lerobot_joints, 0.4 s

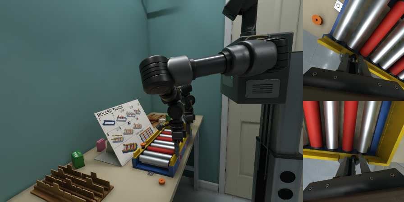R joints 85 8 -118 125 -68 -20 14, 333 -101 69, 0 0 -100, 17 -99 0, 30. L joints 84 23 -115 121 -68 -18 15, 385 170 70, 0 0 -100, 17 -99 0, 28. Torso joints 855. Base. Camera 327 861 452, 24 -95 -18, -97 -23 -5
{"right_j1.pos": 84.6, "right_j2.pos": 8.3, "right_j3.pos": -118.1, "right_j4.pos": 124.5, "right_j5.pos": -68.5, "right_j6.pos": -20.2, "right_j7.pos": 14.0, "right_grip.pos": 27, "left_j1.pos": 84.5, "left_j2.pos": 23.0, "left_j3.pos": -115.5, "left_j4.pos": 120.9, "left_j5.pos": -68.4, "left_j6.pos": -18.4, "left_j7.pos": 15.1, "left_grip.pos": 25, "t1.pos": 855.2, "forward.pos": 0.0, "left.pos": 0.0, "turn_left.pos": 0.0}

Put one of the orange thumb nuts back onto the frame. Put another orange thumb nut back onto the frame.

{"right_j1.pos": 85.9, "right_j2.pos": 8.3, "right_j3.pos": -117.4, "right_j4.pos": 125.8, "right_j5.pos": -69.0, "right_j6.pos": -19.2, "right_j7.pos": 15.2, "right_grip.pos": 27, "left_j1.pos": 84.8, "left_j2.pos": 23.1, "left_j3.pos": -115.3, "left_j4.pos": 121.2, "left_j5.pos": -68.5, "left_j6.pos": -18.1, "left_j7.pos": 15.4, "left_grip.pos": 27, "t1.pos": 855.4, "forward.pos": 0.2, "left.pos": 0.0, "turn_left.pos": 0.0}
